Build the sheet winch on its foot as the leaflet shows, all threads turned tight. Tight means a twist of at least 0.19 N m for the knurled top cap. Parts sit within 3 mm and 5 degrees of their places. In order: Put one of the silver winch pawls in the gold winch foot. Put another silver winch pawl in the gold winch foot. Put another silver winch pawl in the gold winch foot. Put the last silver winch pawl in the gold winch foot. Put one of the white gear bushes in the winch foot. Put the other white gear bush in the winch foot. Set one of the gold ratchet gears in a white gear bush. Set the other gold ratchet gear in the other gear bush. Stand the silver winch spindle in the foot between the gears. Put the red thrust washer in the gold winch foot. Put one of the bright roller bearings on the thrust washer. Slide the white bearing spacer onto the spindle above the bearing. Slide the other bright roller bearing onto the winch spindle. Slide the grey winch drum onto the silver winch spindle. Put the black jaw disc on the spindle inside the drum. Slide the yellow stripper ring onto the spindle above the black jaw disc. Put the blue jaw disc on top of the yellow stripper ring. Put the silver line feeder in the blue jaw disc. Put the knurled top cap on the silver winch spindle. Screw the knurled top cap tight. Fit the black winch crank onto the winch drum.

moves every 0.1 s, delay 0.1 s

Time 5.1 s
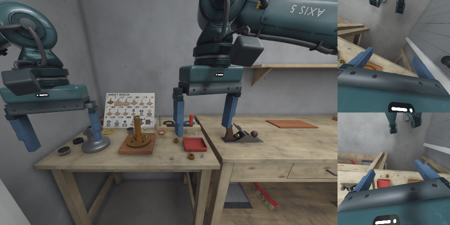C520 R520531307501600500405501470110e591495291 L443540306500600501405500470110e396499248 E482519

hold
R500498500 L500498500
R500492500e500492500 L500492500e500492500
R500484500e500484500 L500485500e500484500
R500478500e500479500 L500478500e500479500
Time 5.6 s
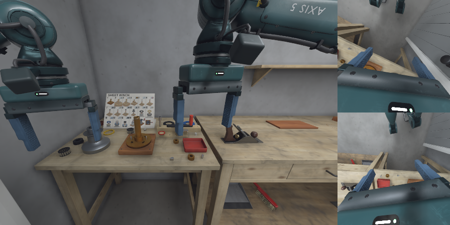C520 R520531307501600500405501470110e591496291 L443540306500600501405500470110e396500248 E482519

R500474500e499478500 L500474500e501478500
R500476500e499478500 L500476500e501478500
R500478500e500479500 L500478500e500479500
R500479500e500479500 L500479500e500479500
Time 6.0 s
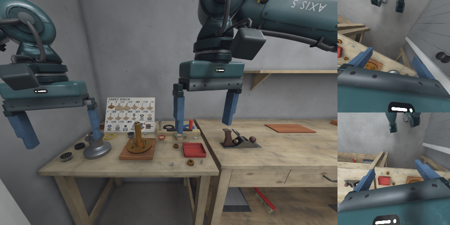C520 R520530307501600500405501470110e591495291 L442538306500600501405500470110e397498248 E482519

R500479500e500479500 L500479500e500479500
R500480500e500479500 L500480500e500479500
R500481500e500479500 L500481500e500480500
R500482500e500480500 L500481500e500480500
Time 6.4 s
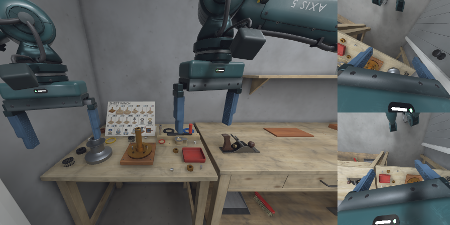C520 R520530307501600500405501470110e591496291 L442539306500600501405500470110e397499248 E482519

R500485500e501481501 L500485500e499481500
R500491500e501487501 L500491500e498487500
L500498500
hold
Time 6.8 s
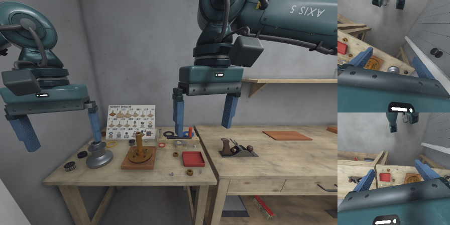C520 R520532307501600500405501470110e591495291 L442541306500600501405500470110e396499249 E482519

hold
hold
hold
B503500500
B511498499
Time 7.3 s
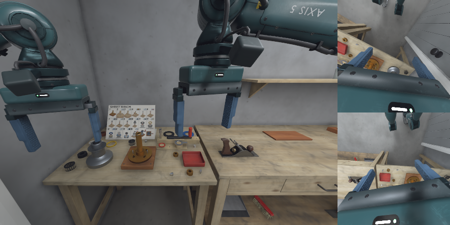C520 R520531307501600500405501470110e591495291 L442540306500600501405500470110e396499249 E482519

B521497499
B531495498
B541494497
B550492497
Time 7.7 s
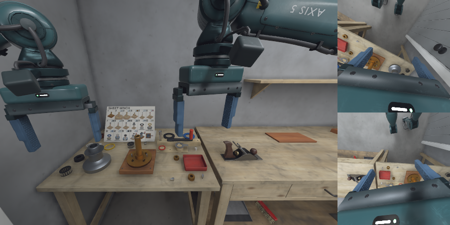C520 R520531307501600500405501470110e591495289 L443540307500600501405500470110e396499246 E482519

B556492497
B561491496
B563490495
B566490496
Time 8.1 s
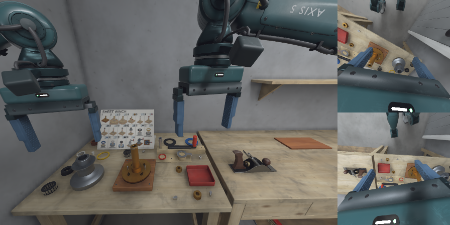C520 R520531307501600500405501470110e591495291 L443540306500600501405500470110e396499249 E482519

B565490496
B564490496
B560491496
B556492496
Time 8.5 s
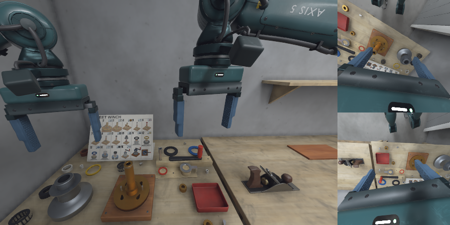C520 R520532307501600500405501470110e591495291 L442540306500600501405500470110e396499248 E482519

B548493497
B540494498
B531495498
B521496498
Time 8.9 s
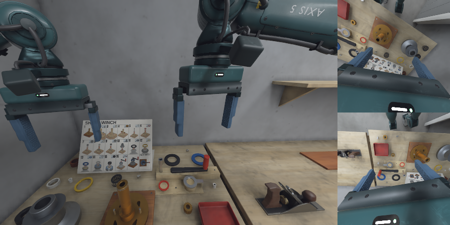C520 R520532307501600500405501470110e591495289 L443540306500600501405500470110e397499246 E482519

B511498499
hold
hold
hold
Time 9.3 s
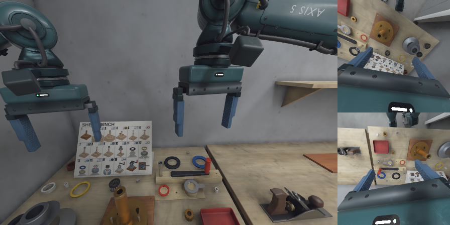C520 R520531307501600500405501470110e591495291 L443540306500600501405500470110e396499249 E482519

hold
hold
hold
hold
R499503502499503500500 L501507504499497500488
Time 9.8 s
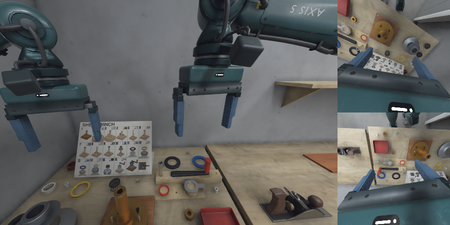C520 R520531307501600500405501470110e591495291 L443540306500600501405500470110e396499249 E482519

R498507504498508500500 L503516509498492499477
R497511506497512499500 L505524515497488499500
R497514507497515499500 L506529518496485498478
R497514507496517500500 L506531519496482498500
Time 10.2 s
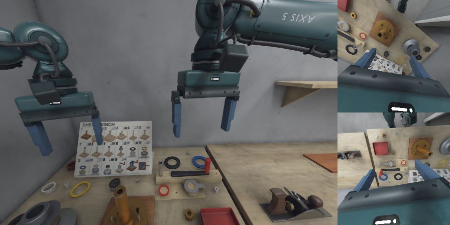C520 R519534309501600497402501480110e590496292 L444546310501600498408500460088e397500252 E482519

R496514507496518500500e498500501 L506530519496482497484e508508517
R496513506496519500500e497499501 L507529518496482497500
R496513506496518501500e499500502 L507528517496482497485
R496513506496518501500e500504505 L506527517496482496500
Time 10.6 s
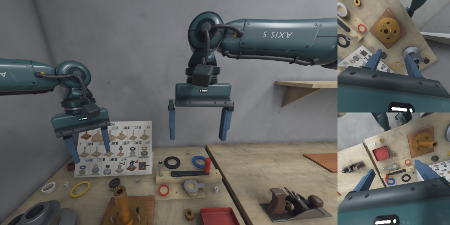C520 R517541312500600491401501510110e589496294 L447561319507599492424500435059e401505262 E482519

R496513506496518501500e502510510 L506527518497482496486
R496512507496518501500e502510509 L506527517497482496500
R496511507497518501500 L507526517497482496486
R496511506497518502500 L506525517498482496500
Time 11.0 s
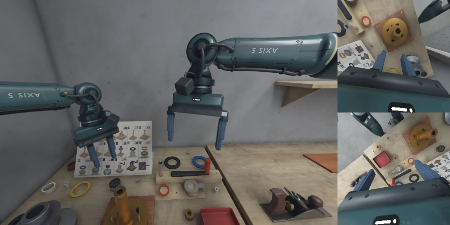C520 R516546314496599486406501534110e589499296 L449572325514598489442500418040e403510267 E482519

R496512505497518502500 L506525517498482495500
R496512506496518503500 L507525517499482495500
R496511507497518503500e506511507 L507525517499482495500
R496511507497518503500 L506525518499481495500
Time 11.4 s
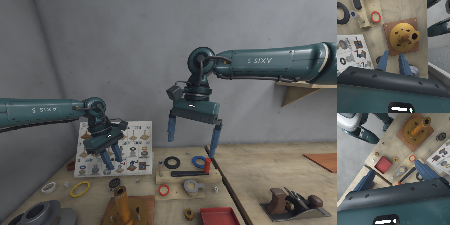C520 R514551317489598483419501558110e591501297 L452583333524597491466500406029e404516272 E482519

R495511507497518503500 L506526518499482495500
R495511506497518503500 L506526518500482495500
R495512506498518503500 L506526518500482495500
R496512508498518503500 L506526519500482495500
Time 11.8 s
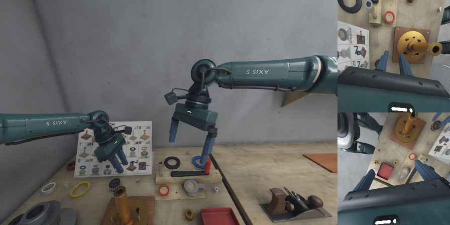C520 R512556320480597483438501578110e593504299 L455594340533594498494500400029e405523276 E482519

R496512508498518503500e507511503 L506526519501482495500
R495512508498518504500 L505527520501482495500e505513507
R495512508499519504500 L506528520501482495500
R496512508499518504500e506507500 L506529521502482495500
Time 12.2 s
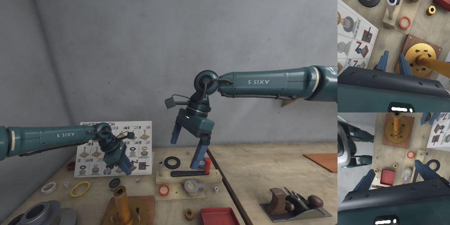C520 R510562324470595488465501594110e596508300 L457607350540591509524499403029e407532281 E482519

R496512509499518504500e507513503 L505531521502481495500
R495513510499518504500e506511503 L505531521502482496500
R495514510500518504500e504506501 L504530519503484497500
R496514509500517504500e504507501 L503526512502488497500
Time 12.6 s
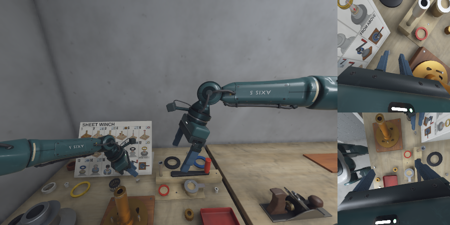C520 R508567327463593495488501599110e598512301 L460619358542588521546499411029e410539283 E482519

R496512509500516503500e504509503 L501519506502493498500
R497510507500512502500 L500510503501497500500
R498507505500508502500 L500503501500499500500
R499504502501504501500
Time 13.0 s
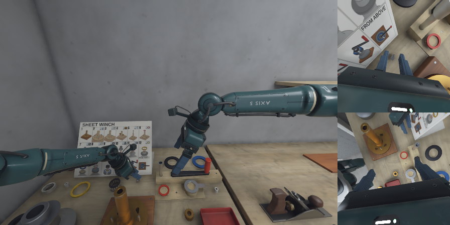C520 R506573331459591505513501599110e600515302 L460628361541587528557500418029e412544285 E482519

hold
R500500500500500500500
hold
L500501500
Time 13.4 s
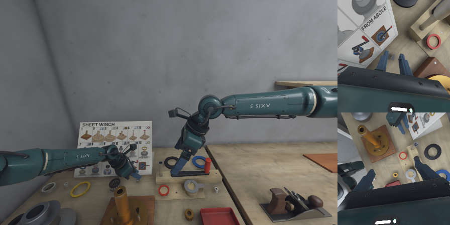C520 R506574331458591506515500599110e600515302 L460627361541587528557500418029e412544285 E482519

L498507498
L497514497
L498517497
L499515499
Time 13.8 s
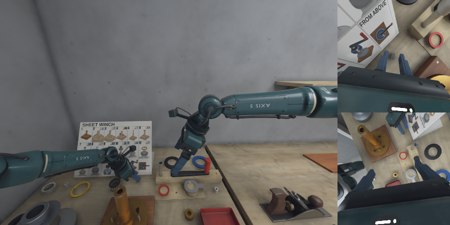C520 R506574331458591506515500599110e600515302 L460631360541587528557499418029e411547285 E482519

L500509500
hold
hold
L500500500500500500471
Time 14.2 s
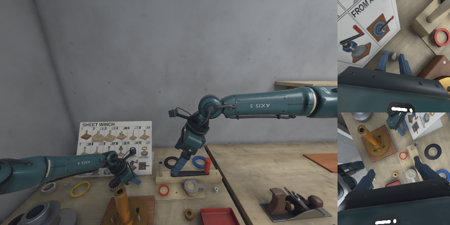C520 R506574331458591506515500599110e600515302 L460635360541587528557500418029e412549285 E482519

hold
hold
hold
hold
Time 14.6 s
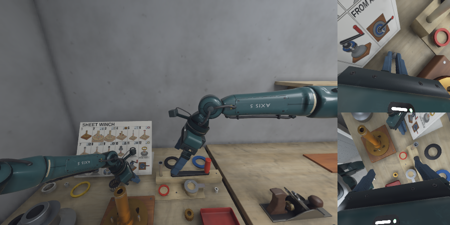C520 R506574331458591506515500599110e600515302 L460635360541587528557500418011e412549285 E482519

hold
hold
hold
L500491500
L498484499500498501500
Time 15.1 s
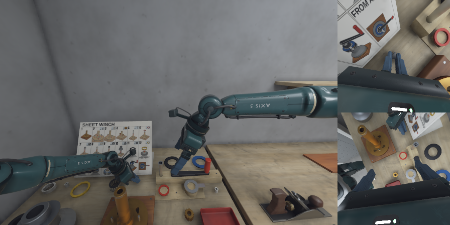C520 R506574331458591506515500599110e600515302 L460634360541587528557499418010e412549285 E482519

L494483496500495501500
L491488492500493500500
L486493489500491500500e485485490
L483495485500490500500e483486489
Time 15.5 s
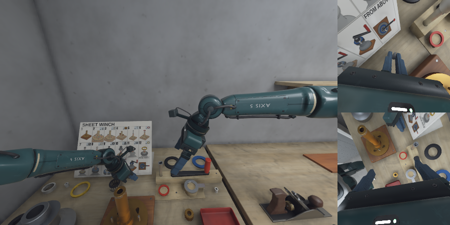C520 R506574331458591506515500599110e600515302 L457628358538587532563500423010e409541283 E482519

L482493480500487500500e485477487
L483489477500484500500e490467486
L484488475500482501500e498462487
L484487475499482501500e503462488
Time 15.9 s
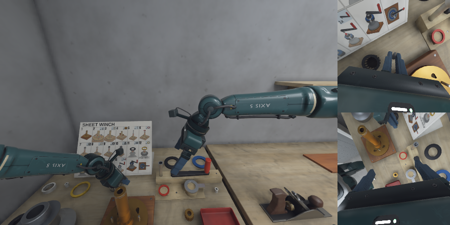C520 R506574331458591506515500599110e600515302 L448624348529586541580501440011e403527276 E482519

L486488476499483500500e499472487
L487489479499484500500e492482485
L487489478500484500500e485490483
L488488476500482500500e474500478
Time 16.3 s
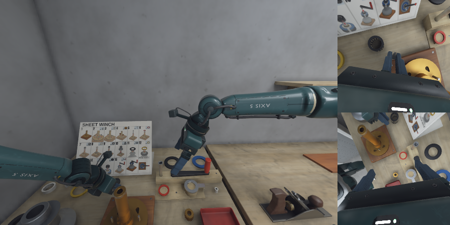C520 R506574331458591506515500599110e600515302 L443619339521587545591500458011e402518272 E482519

L489489474500481500500e467511476
L489491473500481500500e467518476
L490492472500482500500e471520478
L492495471500482500500e476522482
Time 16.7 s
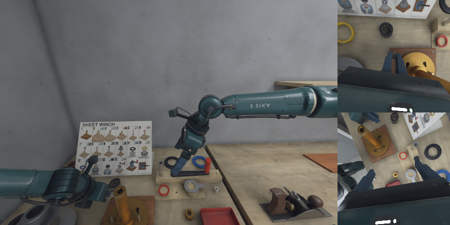C520 R506573331458591506515500599110e600515302 L439614327508587549599500485011e389521262 E482519

L494499471500482500500e482523487
R500500500 L496502470500483500500e489520492
L499504472500484500500
L503505474500485500500
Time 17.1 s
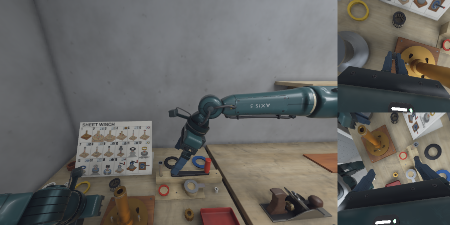C520 R506573331458591506515500599110e600515302 L437614314495586550599500511011e381531255 E482519

L506505478500487501500
L508504483500489501500
L511502488499490500500
L514501492499491500500
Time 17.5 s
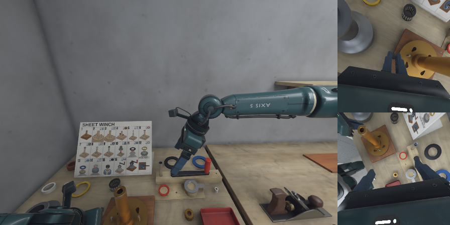C520 R506573331458591506515500599110e600515302 L440615305484586548595500531011e384534261 E482519

L518500496500490500500
L522499501500489500500e528501529
L523500504500489500500
L521502504500490500500
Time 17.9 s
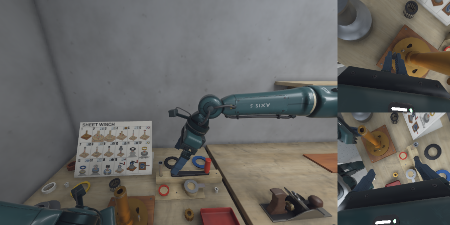C520 R506573331458591506515500599110e600515302 L449615305477586545589500546011e394535272 E482519

L516506503500492500500
L509511502500494500500
L504511501500496500500
L501506501
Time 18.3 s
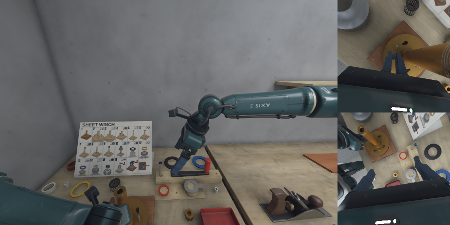C520 R506573331458591506515500599110e600515302 L454619306473587542584500554011e400539278 E482519

hold
hold
hold
L500504498500501500500
L500509497
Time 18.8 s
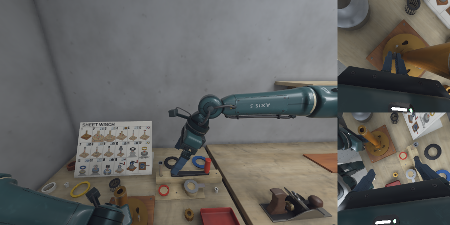C520 R506573331458591506515500599110e600515302 L454620306473586542584500555011e401540278 E482519

L500509498501501499500
L500506499
L500505499500501500500
L500504500
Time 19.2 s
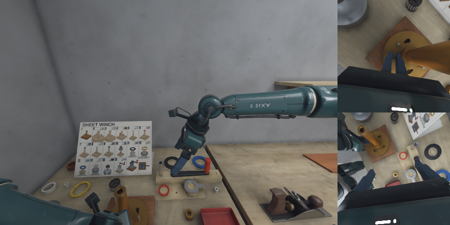C520 R506573331458591506515500599110e600515302 L454623305474586543585499553011e401543279 E482519

L501504500
L501504500
L500503500
hold
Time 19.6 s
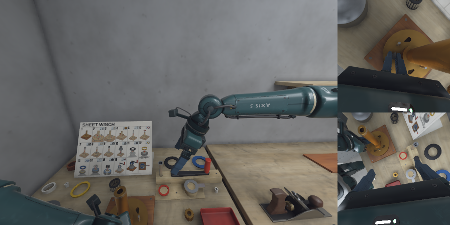C520 R506573331458591506515500599110e600515302 L454625305474586543585499553011e401544279 E482519

hold
hold
L500500500500500500510
L500500500500500500505
hold
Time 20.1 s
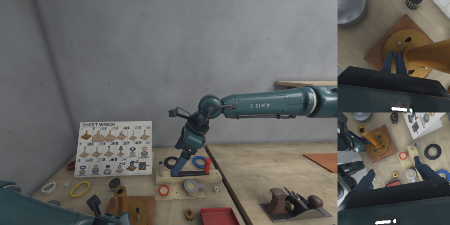C520 R506573331458591506515500599110e600515302 L454625305474586543585499553016e401544279 E482519

hold
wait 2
R500500508 L501492498e502492500
R499500518 L502485496
R499500526 L504483495500506500500
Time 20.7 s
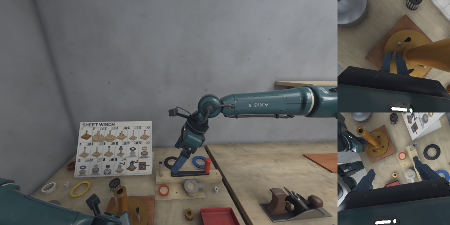C520 R506573334458591506515500599110e600515302 L454623305474586543585499553016e401542279 E482519

R499500530 L505485494499512500500
R499500526 L508489492499516500500
R499500518 L510493489499517500511
R500500509 L512497489499518499500e495493495
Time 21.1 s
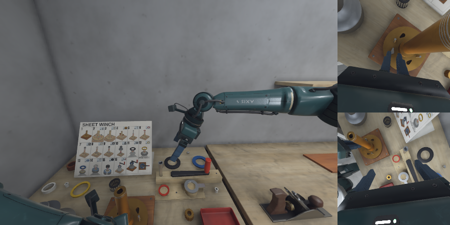C520 R506573345458591506515501599110e596516306 L457617301482587546593500537016e399537277 E482519

R500500503 L513499490499519499520e497493496
L514499492499519500500
L515499493498518500500
L516499495498518500500
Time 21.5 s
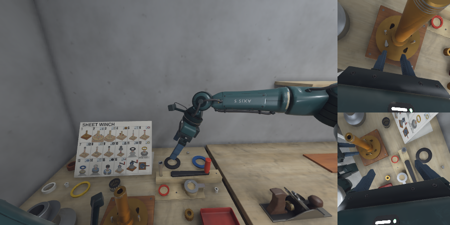C520 R506574346458591506515500599110e595516307 L464616297498588548600500506038e398534275 E482519

L516498496499518500500e500493499
L516498496499518500500e503492500
L515498495499518500500e501493499
L515498496499518500500e501493499
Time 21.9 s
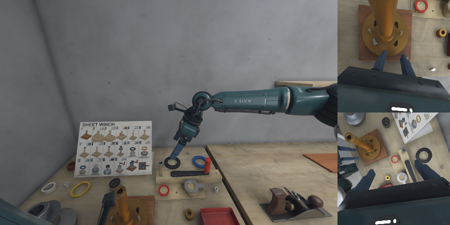C520 R506573347458591506515500599110e595516307 L471615295510589545598500479038e399532275 E482519

L515498496499519500500e502493499
L515499496499519500500e502492499
L514499496499518500500
L514498497499518500500
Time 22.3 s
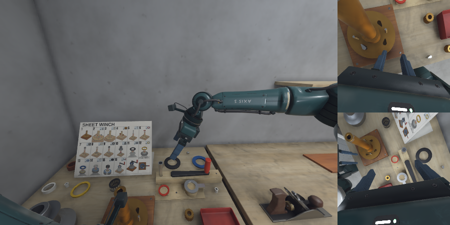C520 R506574346458591506515500599110e595516307 L477614293522589540588500452038e400528275 E482519

L515497497499518501500
L515498496499519501500e509488502
L514498496499519500500e509487501
L513498496499518500500
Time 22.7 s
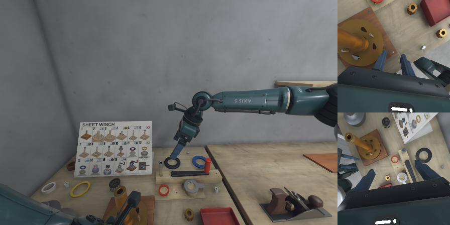C520 R506574347458591506515500599110e595516307 L483614292531590531571500429038e403524275 E482519

L513498496499518501500
L513498497499518501500
L513498496499518500500e515485501
L513498496499519500500
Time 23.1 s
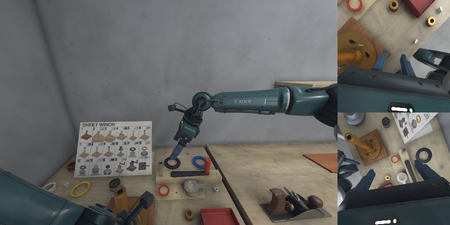C520 R506574346458591506515500599110e595517307 L489613290537590521549500413038e408518276 E482519

L513498496499519501500
L513498496499518501500
L513498495500518501500
L513498495500519501500
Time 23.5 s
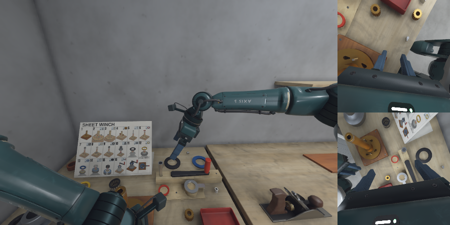C520 R506574346458591506515500599110e595516307 L494612289540591510527499404038e414514277 E482519

L513498495499519501500
L512499495499519501500
L512499495500519500500
L512499496500519500500
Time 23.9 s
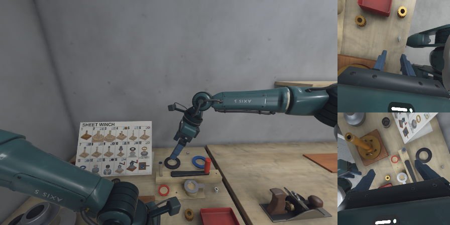C520 R506574346458591506515500599110e595516307 L500611287540592499499499400038e416518280 E482519

L513500496500519501500
L512501496500519501500e511513509
L512502495500519501500
L512502496501519500500
